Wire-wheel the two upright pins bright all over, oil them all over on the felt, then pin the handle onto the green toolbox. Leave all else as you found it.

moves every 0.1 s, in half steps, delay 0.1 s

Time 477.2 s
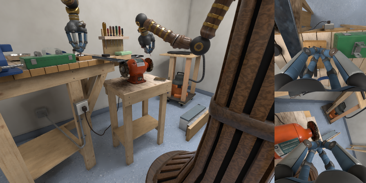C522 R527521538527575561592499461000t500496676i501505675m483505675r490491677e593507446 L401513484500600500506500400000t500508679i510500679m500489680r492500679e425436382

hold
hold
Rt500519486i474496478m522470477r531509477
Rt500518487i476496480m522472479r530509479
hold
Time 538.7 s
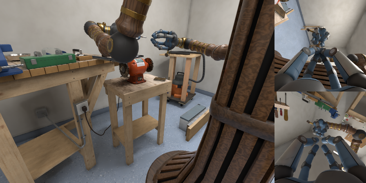C522 R530497486405486471532462413019t500481679i520500679m500520678r480500679e629510407 L502492477595514529489429570000t500509679i510500678m500490679r492500679e488503369

hold
R490496494
R478494489
R463492485 Lt500480487i464496471m503540467
R456490484
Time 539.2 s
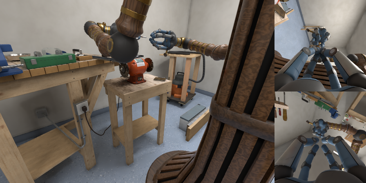C522 R527496485405486471532462413019t500481679i520500679m500520678r480500679e629510407 L502492477595514529489429570000t500509679i510500678m500490679r492500679e488503369

R460492485
R469494487
R478494489
R487496494
R494498498
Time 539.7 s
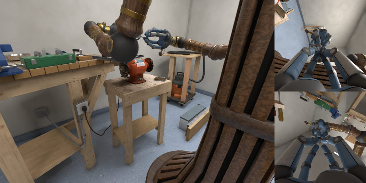C522 R517494482405486471532462413019t500481679i520500679m500520678r480500679e628510408 L502492477595514529489429570000t500509679i510500678m500490679r492500679e488503369

hold
hold
Rt500502500i497500500m500498500r503500500
Rt500504500i495500500m500496500r505500500
Rt500504500i495500500
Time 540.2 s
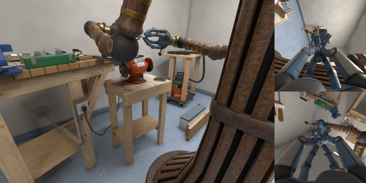C522 R517494482405487471532462413016t500482679i518500679m500518679r482500679e628510408 L502492477595514529489429570000t500509679i510500678m500490679r492500679e488503369

Rt500505500i494500500m500496500r505500500
Rt500504500i494500500m500496500r505500500
Rt500505500i494500499m500496500r505500499
Rt500505500i494500499m500495500r506500499
Rt500501500i499500499m500495500r506500500
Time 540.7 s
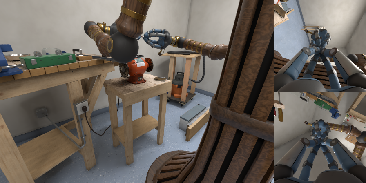C522 R517494482405487471532462413006t500488679i512500680m500514679r487500679e628510408 L502492477595514529489429570000t500509679i510500678m500490679r492500679e488503369

Rt500499500m500494500
Rt500501499i497500499m500498499r502500499
Rt500514492i479500488m500483489r518500488
Rt500524485i466500477m500471478r530500477
Rt500525484i464500473m501469476r533500474
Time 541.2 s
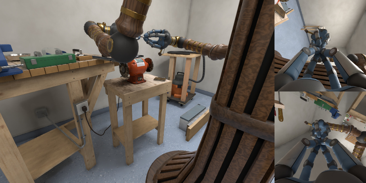C522 R517494482405487471532462413000t500490679i511500680m499510679r491500679e628510408 L502492477595514528489429570000t500509679i510500678m500490679r492500679e488503369

Rt500524484i464499473m501469476
Ri464499472m502468475r533499474
Rt500524483i463498471m502467474
Rt500525483i462498470r534499473
Rt500525482i461498469m502466473r535499472
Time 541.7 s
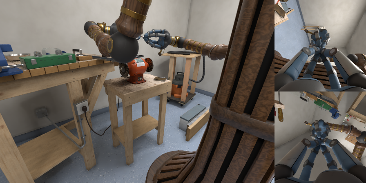C522 R517494482405487471532462413000t500491678i510501679m499509678r492500678e628510408 L502492477595514528489429570000t500509679i510500678m500490679r492500679e488503369

Rt500526482i461498468m502465472r535499471
Rt500526481i460498467m502465471r536499470
Rt500527480i459498466m503464470r537499469 Li464496472m504539468r528497480
hold
Rt500528480i458498465m503463469r538499468
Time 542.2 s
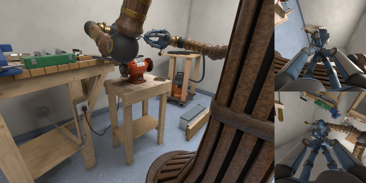C522 R517494482405487471532462413000t500491678i510501679m499509678r492500678e628510408 L502492477595514528489429570000t500509679i510500678m500490679r492500679e488503369

Rt500529479i457498463m503462468r539499467
Rt500529478i456498462m503462467r539499466
Ri456498461m503461466r540499465
Rt500530477i455498460m503460465r540499464
Rr541499464 Lt500478485i463496469m503541466r530497478
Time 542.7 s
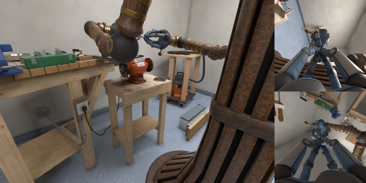C522 R517494482405487471532462413000t500491678i510501679m499509678r492500678e628510408 L502492477595514528489429570000t500509679i510500679m500490679r492500679e488503369

hold
Lt500475482i459497465m503544461r534497474
Lt500472479i456497460m503547456r538497469
Lt500471478i455497458m503549454r540497467
Lm503548456
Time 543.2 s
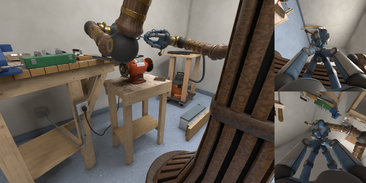C522 R517494482405487471532462413000t500491678i510501679m499509678r492500678e628510408 L502492477595514528489429570000t500508679i510500678m500490679r492500679e488503369

hold
hold
Rt501530477i455497460m504460466
hold
hold
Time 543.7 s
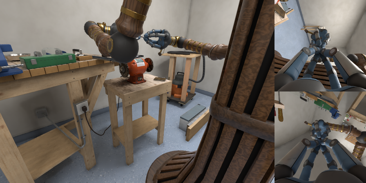C522 R517494482405487471532462413000t500491678i510501679m499509678r492500678e628510408 L502492477595514528489429570000t500508679i510500678m500490679r492500679e488503369

hold
hold
hold
Rt501531477m504461466r540499465
hold
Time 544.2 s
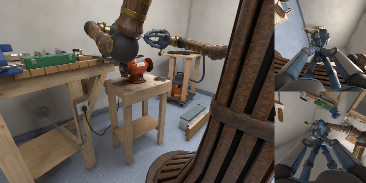C522 R517494482405487471532462413000t500491678i510500679m499509678r492500678e628510408 L502492477595514528489429570000t500508679i510500678m500490679r492500679e488503369

hold
hold
hold
Lt500477484i462497469m503541466r533498475
Lt500491495i484499490m502517490r514499492
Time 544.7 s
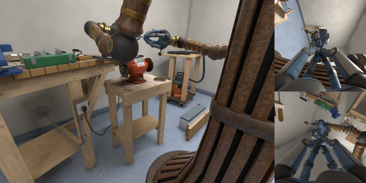C522 R517494482405487471532462413000t500491678i510500679m499509678r492500678e628510408 L502492477595514528489429570000t500508679i510500678m500490679r492500679e488503369

Lt500501500i501500500m500499500r499500500
Rt501530477i454497459m505461466r539498466 Lt500501500
Lt500501499i501500499m500499499r499500499
Lt500501499i501500499m500499499r499500499
Lt500505499i504500499m500496499r495500499
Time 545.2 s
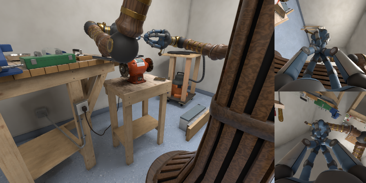C522 R517494482405487471532462413000t500491678i510500679m500509678r492500678e628510408 L502492477595514529489429570004t500511679i513500679m500487680r489500679e488503369

Lt500510499i510500500m500491499r489500499
Li509500501m500492500
Lt500505500i504500501m500495500r494500500
Lt500501501r498500501
hold
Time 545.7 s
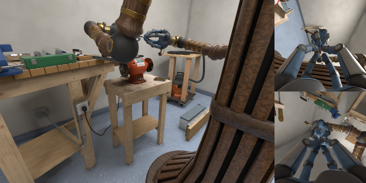C522 R517494482405487471532462413000t500491678i510500679m500509678r492500678e628510408 L502492477595514529489429570021t500520678i521500679m500480679r480500678e488503369

hold
Lr501500500
Rt501530477i454497458m506462467r539499467
L497498497
L491496495
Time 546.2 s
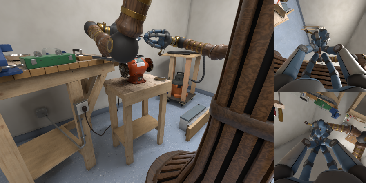C522 R517494482405487471532462413000t500491678i510500679m500509678r492500678e628510408 L502492477595514529489429570021t500520679i520500679m500480679r480500679e488503369

R506500500t501530477 L481496492
R513500500t501530477r538498467 L469494487e477492496
R523502507t501530477 L452490485
R534504513498502496500t501530477 L441486486500500503500t500502500i502500500m500498500r498500500
R535508524493506484500t501530477 L444480507504502514500t500508500i508500500m500492500r492500500
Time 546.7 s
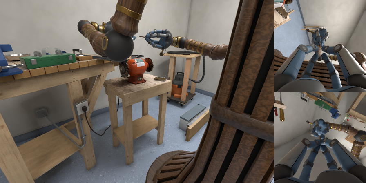C522 R520495483405487471531462413000t500491678i510500679m500509678r492499678e628510407 L492491474595514529489429570021t500520679i520500679m500480679r480500679e484502369

R530508536488512471500t501530477r538499468 L451474529509504526500t500513500i513500500m500487500r486500500e418454519
R522510548484518457500t501530477 L457472545511504533500t500514500i515500500m500485500r485500500e399438519
R517512554480524449500t501530477m506462468 L454474548510506537500e404432526
R515512557479530448500t501530477 L453476546510508537500e421432538
R516512558479534448500t501530477 L451478545512508539500
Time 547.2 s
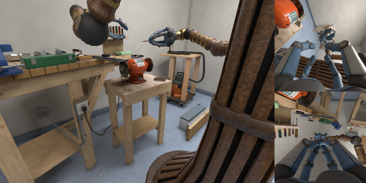C522 R527500496403519487500443418000t500491678i510500679m500509678r492500678e629510408 L478485484589537526513424564051t500536679i535500679m500465678r465500679e462488375

R516512558477538449500t501530477i453497457 L448482542512510539500
R515512557479540451500t501530477 L444486539510510537500
R513512559482544453500t502530477 L442490534509512536500e442422532
R513514559484546455500t502530477 L436494532509512536500e440414528
R512514557487548457500t502530477 L430496527507514538500e456422531
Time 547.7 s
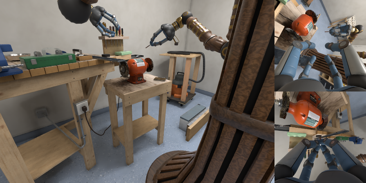C522 R531505514422561513444441441000t500491678i510500679m500509678r492500678e623512419 L461483496574564521546429553053t500536679i537500679m500463679r464500679e446469386

R512514557488550458500t502530477r537498469 L430500524507516538500e467430535
R510516556492552459500t502530477 L427504524506516536500e475434536
R509516557494554461500t502530477 L424508522504516535500e480434536
R509518557498554462500t502530477 L419512518503518537500
R509518555500554463500t502530477 L416516515503520537500
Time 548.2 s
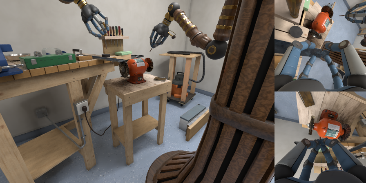C522 R536510532463586536407466485000t500491678i510500679m500509678r492499678e612511435 L438485503552584515575447539053t500536679i537500679m500463679r464500679e436449394

R508514543502544470500t502530477 L414518511501520535500
R505510531504532480500t502530477 L410522507500520537500
R503506515502518488500t502530476 L405526503499522536500
Rt502530476 L402530501497522534500
R501500498501500498500t502530477 L399534498496522536500
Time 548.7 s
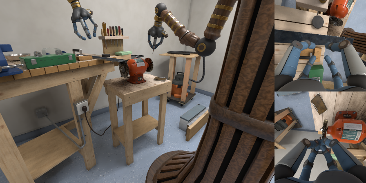C522 R538513541493590544402485515000t500491678i510500679m500509678r492499678e601508445 L411492505525597506594474521053t500536679i537500679m500463679r464500679e435435403

Rt502530477 L398536497494520535500
Rt502530477i453497456 L415530496494516529500
Rt502530477 L441524495497512521500
Rt502530477r536498470 L470514495500508513500
R503498497t502530477
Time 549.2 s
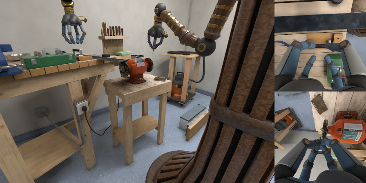C522 R538514541494589544402486514000t500491678i510500679m500509678r492499678e601508445 L387500505502600500600498506053t500536679i537500679m500463679r464500679e438426413

Rt502530477m507463469
Rt502530477
Rt502530477
Rt502530477
Rt502530477 L507500498
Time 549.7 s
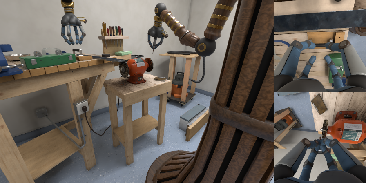C522 R538514541494589544402486514000t500491678i510500679m500509678r492499678e601508445 L386501505500600500600500505053t500536679i537500679m500463679r464500679e438426413

R503500500t502530477 L507500498
Rt502530477
R503498500t502530478 L505498497
Rt502530478
Rt502530477r536498471
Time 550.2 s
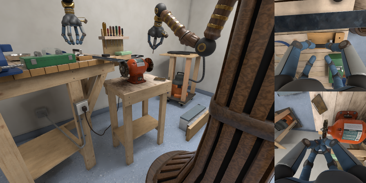C522 R538514541494589544402486514000t500491678i510500679m500509678r492499678e601508445 L387501505500600500600500505053t500536679i537500679m500463679r464500679e438426413

Rt502530477
Rt502530477
Rt502530477
Rt502530477
Rt502531477i452497455
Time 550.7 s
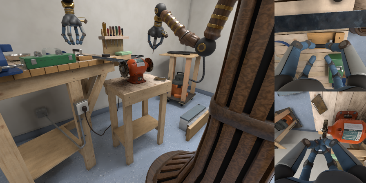C522 R538514541494589544402486514000t500491678i510500679m500509678r492499678e601508445 L387501505500600500600500505053t500536679i537500679m500463679r464500679e438426413

Rt502531477
Rt502530477
Rt502530477r535498471
Rt503530477
Rt503530477
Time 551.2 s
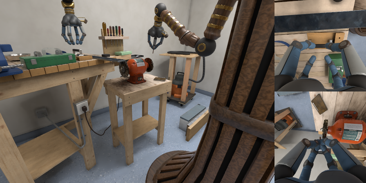C522 R538514541494589544402486514000t500491678i510500679m500509678r492499678e601508445 L387501505500600500600500505053t500536679i537500679m500463679r464500679e438426413

Rt503530477
Rt503530477
Rt503530477
Rt503530477r535498472
Rt503530477
